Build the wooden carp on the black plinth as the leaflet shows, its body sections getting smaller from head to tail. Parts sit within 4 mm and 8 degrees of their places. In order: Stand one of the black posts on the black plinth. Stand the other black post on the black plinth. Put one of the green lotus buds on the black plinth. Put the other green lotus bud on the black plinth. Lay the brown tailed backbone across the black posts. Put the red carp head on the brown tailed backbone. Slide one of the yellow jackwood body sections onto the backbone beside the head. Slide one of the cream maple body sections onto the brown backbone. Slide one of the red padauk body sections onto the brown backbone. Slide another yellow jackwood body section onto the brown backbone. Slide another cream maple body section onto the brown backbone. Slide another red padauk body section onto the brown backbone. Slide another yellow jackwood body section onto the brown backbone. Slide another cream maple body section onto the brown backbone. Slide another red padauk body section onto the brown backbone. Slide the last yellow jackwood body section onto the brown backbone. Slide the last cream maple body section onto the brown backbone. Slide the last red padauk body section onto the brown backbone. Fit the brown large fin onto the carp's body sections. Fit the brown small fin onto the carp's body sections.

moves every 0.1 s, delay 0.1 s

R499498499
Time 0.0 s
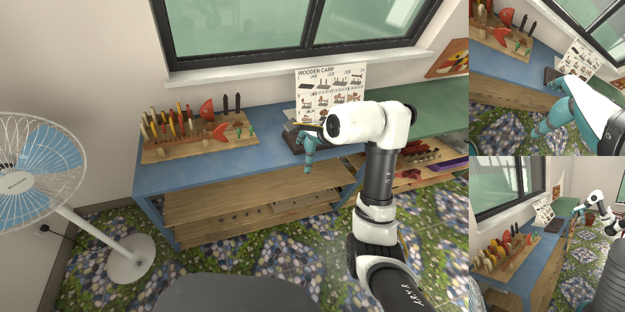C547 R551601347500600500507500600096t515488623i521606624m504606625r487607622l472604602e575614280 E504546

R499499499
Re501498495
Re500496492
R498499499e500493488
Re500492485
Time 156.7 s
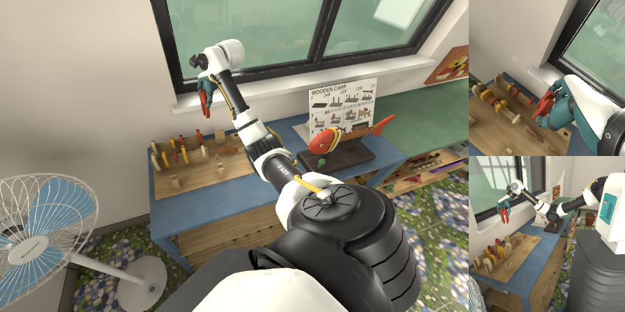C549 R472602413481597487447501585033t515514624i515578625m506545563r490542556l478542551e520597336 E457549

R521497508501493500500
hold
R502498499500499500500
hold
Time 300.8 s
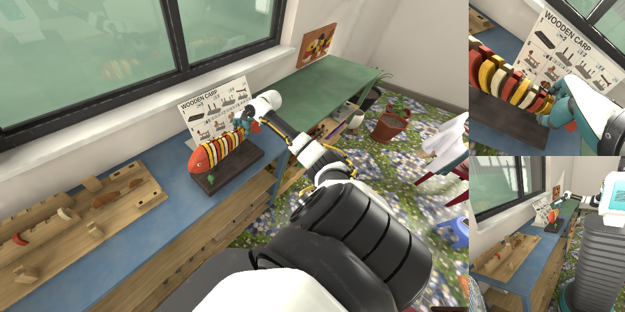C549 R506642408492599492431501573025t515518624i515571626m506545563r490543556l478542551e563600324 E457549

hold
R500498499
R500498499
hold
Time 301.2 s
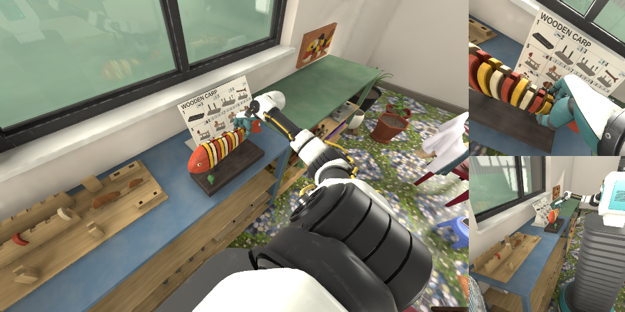C549 R506642408485598486432501573025t515518624i515571626m506545563r490543556l478542551e563599325 E457549

hold
Rt500506499i500494499
R500497499t499500500i500499500
Rt500498500i500502500
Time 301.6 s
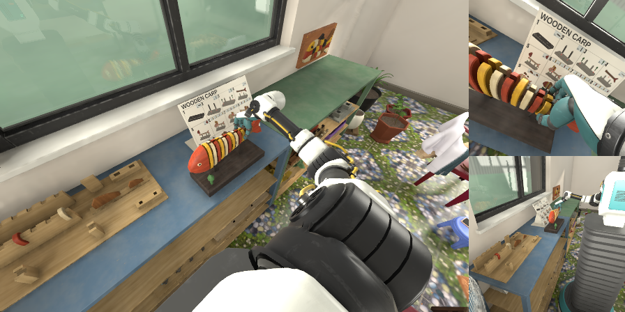C549 R506642409485598486432501573025t515518624i515571626m506545563r490543556l478542551e563599325 E457549

R499494499t500496500i500504500
R499487498t500491500i500513500m500499503r500499502l500499501
R499476498t500487500i500516500m500499507r500497503l501498505
R498467499t500493500i500511500m500498507r500498506l500499503
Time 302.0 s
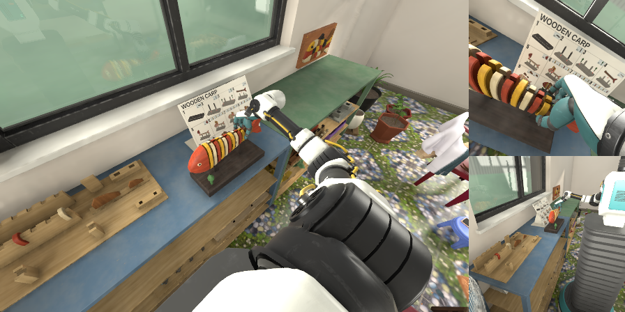C549 R506641409485598486432500573033t515513624i515577626m506545564r490542556l478542551e564598325 E457549

R494462499500501500500m500500506r500499504l501498505
R480463501500506500500m500500504l501499504
R466470502501511499500m500500503r500500502
R456481503501514498500r500500502l500500502
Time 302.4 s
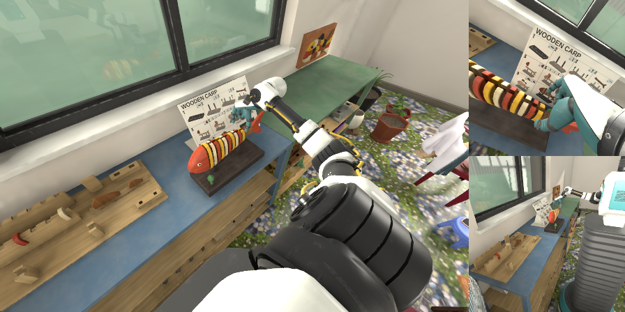C549 R503628409485598486434500575045t515506624i515588626m506544572r490540562l479539557e564595328 E457549

R455489503501515498500m500500501r500500502l500500502
R462495502501513498500r500500502
R472497501501509499500r500500502
R486498500501505499500r500500502
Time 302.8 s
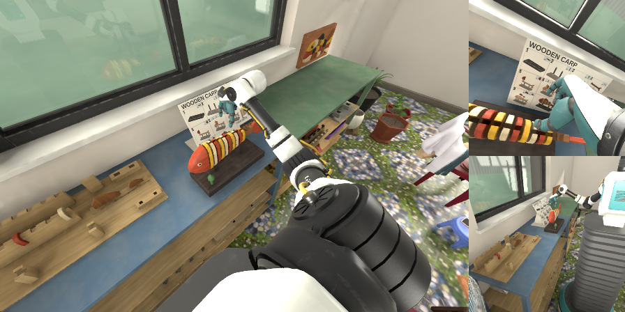C549 R488623410485598490449501586045t515506624i515588626m506543574r490540564l479539559e545604329 E457549

hold
hold
hold
hold
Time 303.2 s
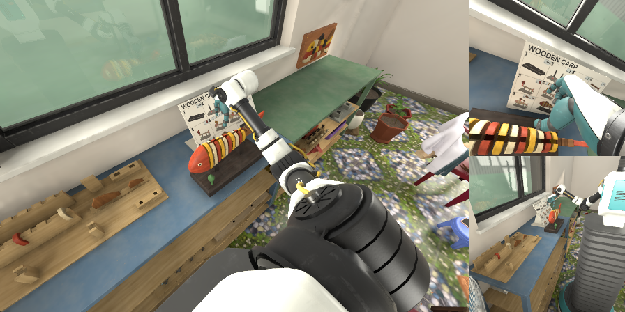C549 R485623411485599492453501588045t515506624i515588626m506544574r490540566l479539560e539606329 E457549

B500503503
B501511513
B501523528
B502536543
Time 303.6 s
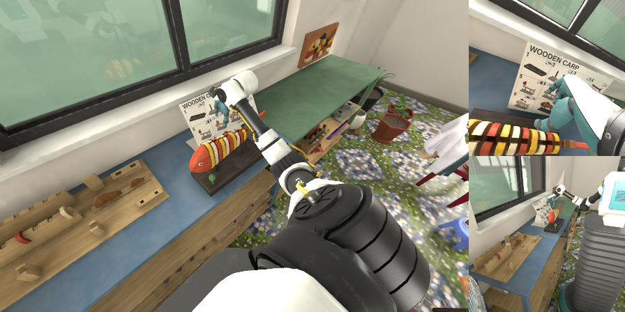C549 R484623411485598491453500588045t515506624i515588626m506544574r490540566l479539560e538606328 E457549

B502547556
B502555565
B501560573
B501562576
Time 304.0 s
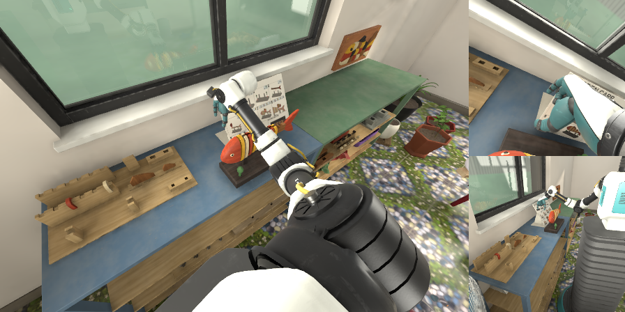C549 R483623410485599491453501588045t515506624i515588626m506544574r490540566l479539560e538607327 E457549

B501563576
B501559571
B501554565
B501545555
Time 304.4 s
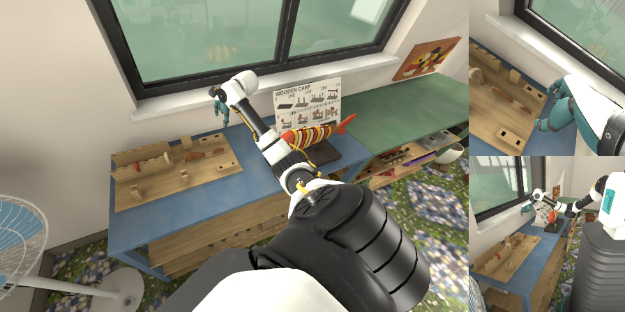C549 R485623411485599492453501588045t515506624i515588626m506544574r490540566l479539560e541606328 E457549

B501535543
B501523529
B501511513
hold
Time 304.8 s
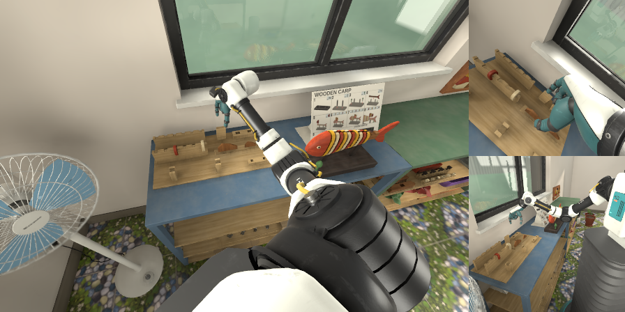C549 R486623412486599492453501588045t515506624i515588626m506544574r490540566l479539560e542606330 E457549

R502500501
hold
hold
hold
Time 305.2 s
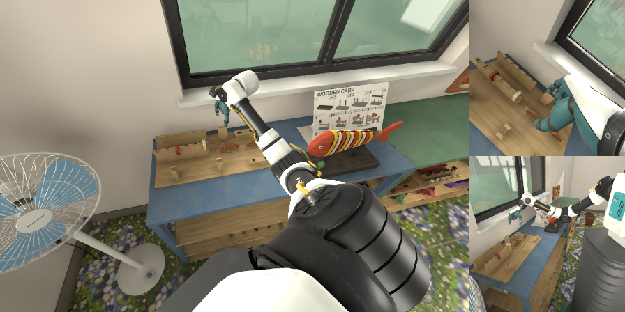C549 R485624411485598491453501588045t515506624i515588626m506544574r490540566l479539560e539606328 E457549

hold
hold
hold
R489499500500504500500t500501500i500499500
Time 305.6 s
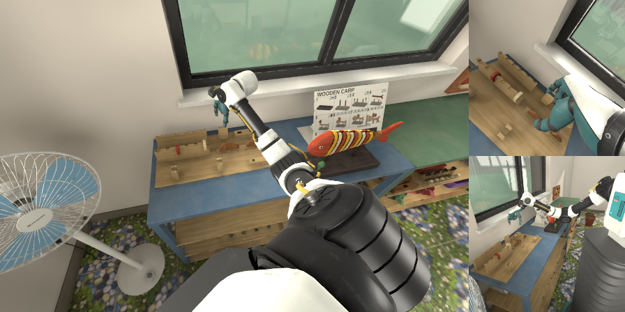C549 R484623411485599492453500588045t515506624i515588626m506544574r490540566l479539560e539606329 E457549

R475500501501509499500t500503500l500500499
R460507502501514498500t500501500l501500500
R454516503501516498500t500503500i500499500
R458532502501514498500t500499500i500500499
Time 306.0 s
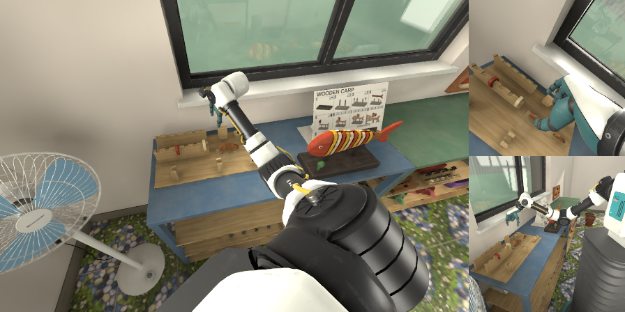C549 R477624412485599494462500592043t515507624i515587626m506544574r490540566l479539559e527609327 E457549

R469544502501510498500t500504500i500498500
R483552500501506499500t500499500i500501500
R492551500501504500500i500501500
R496543499
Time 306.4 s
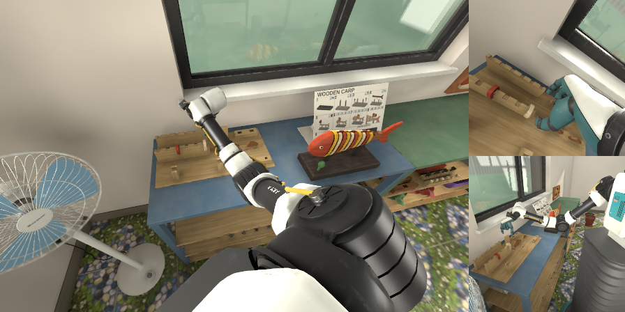C549 R465639413486599496475501597041t515509624i515586626m506544574r490540566l479539560e512612322 E457549

R497530499
R498516498501501500500t500499500
R499507498
hold
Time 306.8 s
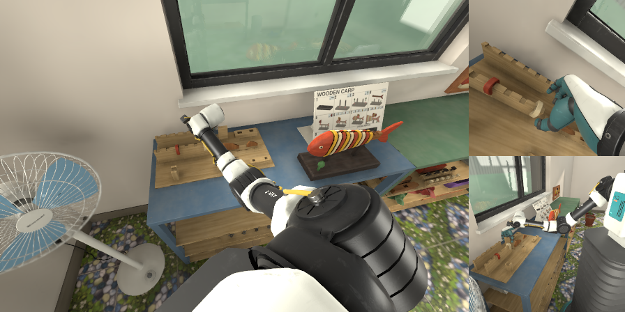C549 R463653413486599496477500597043t515507624i515587625m506544574r490540566l479539560e510614319 E457549

hold
hold
R500505499t500504500i500495500
R499513498
R499519498t500504500i500495500
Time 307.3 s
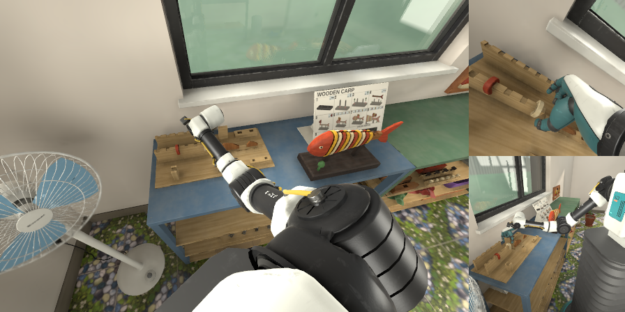C549 R463654414486599497478500598042t515507624i515586625m506544574r490540566l479539560e510614319 E457549

R500520498t500504500i500495500
R500518498i500495500
R500515498t500503500i500495500
R500508498t500503500i500495500
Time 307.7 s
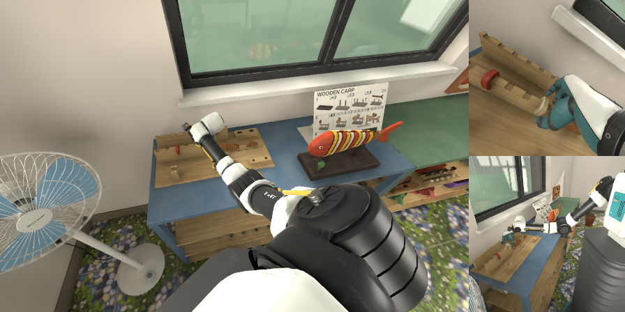C549 R463662413486599497478500597034t515513624i515579625m506544574r490540566l479539560e509614318 E457549

Rt500504500i500495500
Rt500504500i500495500
Rt500504500i500495500
Rt500504500i500495500
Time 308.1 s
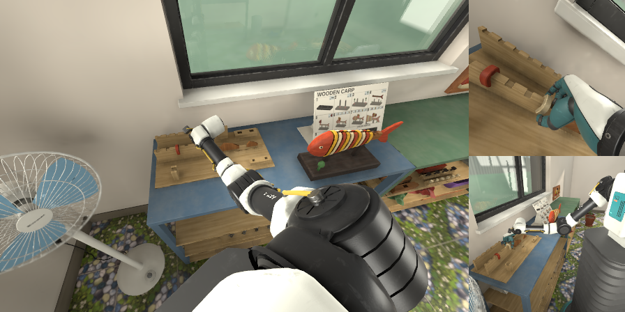C549 R463665413486599497478500597027t515517624i515573625m506544574r490540566l479539560e509615318 E457549

Rt500505500i500499500
Rt501503499i501496499
Rt500507499i501491498m500500498r500500498l500500498
Rt501511498i502486497m500500497r500500497
Rm500500497r500500497l500500497
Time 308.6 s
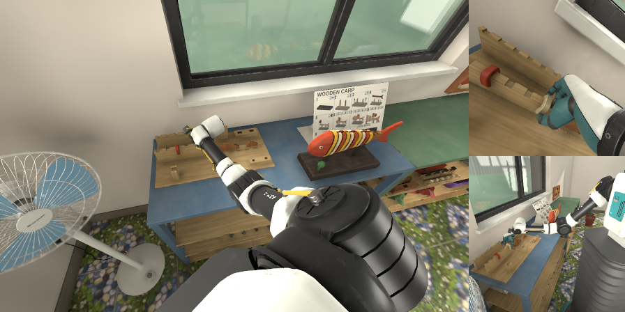C549 R463665413486599497478500597024t515519624i515572625m507544573r490540566l479539559e509615318 E457549

Rt501512498m500500497r500500497
Rm500500497r500500497l501500498
Rm500500497r500500497l501501498
R500493498m500500497r500500497l500500498
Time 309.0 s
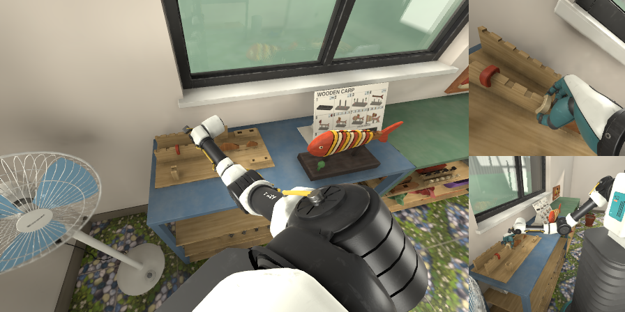C549 R463665413486599497478500598023t515519624i515571625m507544569r490540562l479539556e509615318 E457549

R500485499m500500497l500500498
R500474499m500500497r500501497l500500498
R500467499
R500460499m500501498l500501498
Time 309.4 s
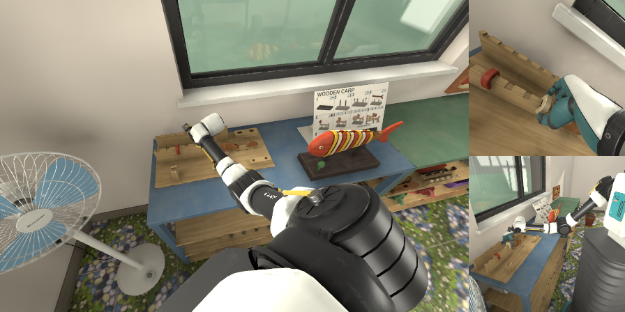C549 R463660413486599497478500598023t515519624i516571625m507544565r491540559l479540553e510615318 E457549

R500452499
R502444500500499499500m500501498r499501499
R506441500500497499500
R513441502500495500500r499501499l500501499
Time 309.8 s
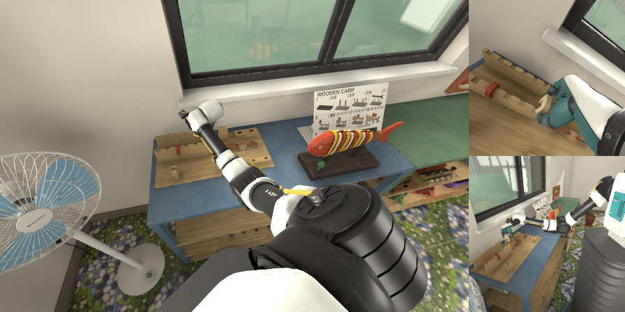C549 R463644413486599497478500597023t515519624i516571625m507545563r490541557l479541552e510613320 E457549

R521444504500492500500
R531455509500489500500
R541469513500485500500
R549485515499482500500
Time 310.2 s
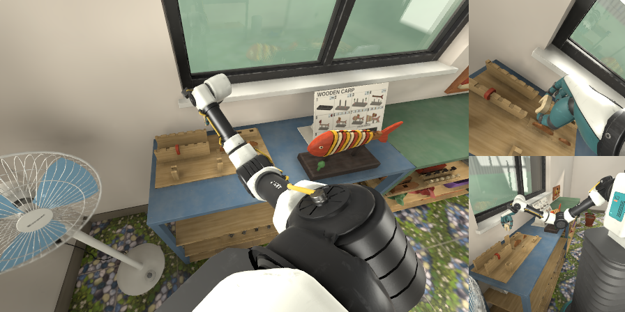C549 R470624416487599496469499595023t515519624i516571625m507545562r490542556l478542551e517607328 E457549

R554493514499480500500
R554497511499480500500
R552497508500482500500
R546497506500484500500
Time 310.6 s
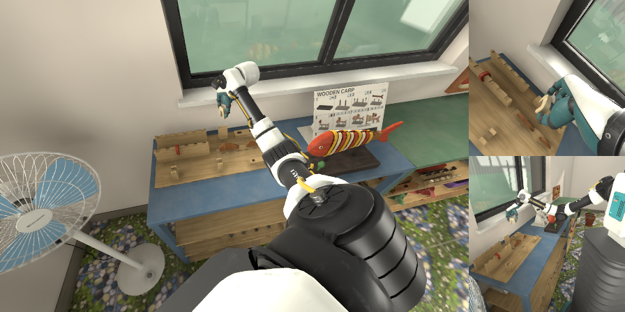C549 R489620421489599492446501584023t515519624i516571625m507545562r490542556l478542551e535600334 E457549

R536498503500488501500
R523498501500492501500
R511498499
hold
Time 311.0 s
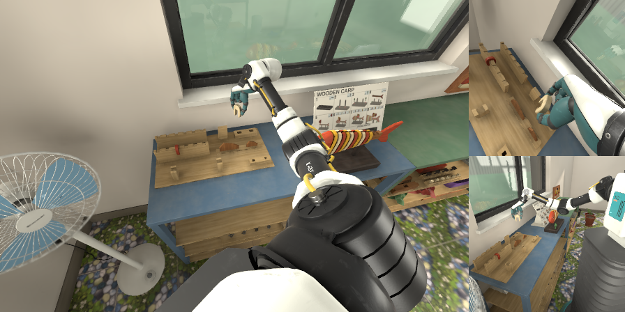C549 R504620423490599490432500574023t515519624i516571625m507545562r490542556l478542551e547593336 E457549

hold
hold
hold
B499497496
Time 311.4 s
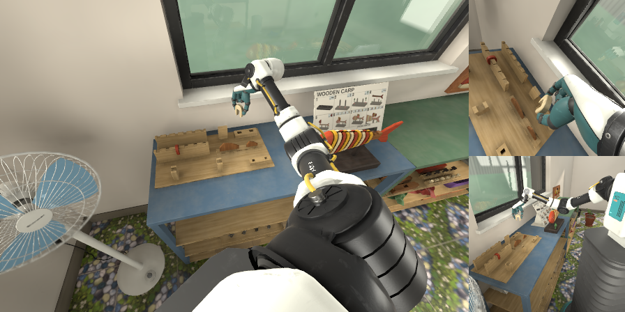C549 R505620423490599490432500573023t515519624i516571625m507545562r490542556l478542551e548593336 E457549

B498492489
B496485480
B493479472
B491473465
